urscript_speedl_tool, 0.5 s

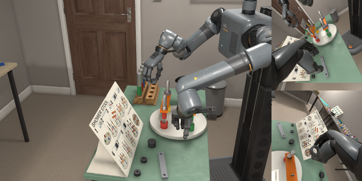R 75 614 1309, -1 100 0, -82 -1 -57, 30, tips 16 23 123, 26 70 124, 6 69 124, -14 43 56. L 176 684 951, 0 100 0, 15 0 -99, 49, tips 17 -14 123, 27 -79 125, 6 -79 125, -13 -40 67. Base. Camera 916, -1 46 89, 100 3 0

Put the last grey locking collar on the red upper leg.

speedl(in_tool([0.108, -0.048, 0.069, 0.00, 0.00, -0.14]), a=5) # right
rq_move(215) # right
set_thumb([0.000, 0.000, 0.000]) # right
set_index([0.000, 0.002, 0.002]) # right
set_middle([0.000, 0.000, 0.000]) # right
set_ring([0.000, 0.000, 0.000]) # right
speedl(in_tool([0.000, 0.000, 0.000, 0.00, 0.00, 0.00]), a=5) # left
rq_move(125) # left
set_thumb([0.000, 0.000, 0.000]) # left
set_index([0.000, 0.000, 0.000]) # left
set_middle([0.000, 0.000, 0.000]) # left
set_ring([0.000, 0.000, 0.000]) # left
set_base([0.000, 0.000, 0.000])
